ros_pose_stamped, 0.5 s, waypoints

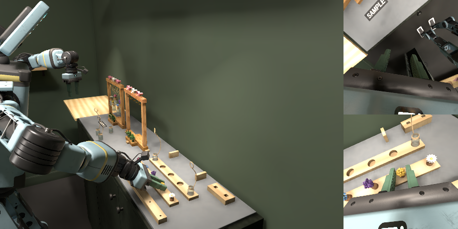R 498 -467 43, 81 -19 -56, -23 -97 -1, 25. L 348 362 236, -1 -1 -100, -76 -65 2, 51. Base. Camera 107 -1226 602, 47 83 -31, 87 -49 1
right_pose: {position: {x: 0.4981, y: -0.4672, z: 0.0431}, orientation: {x: 0.878, y: -0.105, z: 0.465, w: 0.050}}
right_gripper: {position: 0.0253}
left_pose: {position: {x: 0.3475, y: 0.3619, z: 0.2361}, orientation: {x: 0.907, y: -0.420, z: -0.003, w: 0.009}}
left_gripper: {position: 0.0505}
base: {forward: 0.0000, left: 0.0000, turn_left: 0.000}

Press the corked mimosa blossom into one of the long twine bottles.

right_pose: {position: {x: 0.4982, y: -0.4671, z: 0.0510}, orientation: {x: 0.878, y: -0.105, z: 0.465, w: 0.051}}
right_gripper: {position: 0.0000}
left_pose: {position: {x: 0.3477, y: 0.3619, z: 0.2361}, orientation: {x: 0.907, y: -0.420, z: -0.002, w: 0.009}}
base: {forward: 0.0002, left: 0.0000, turn_left: 0.000}
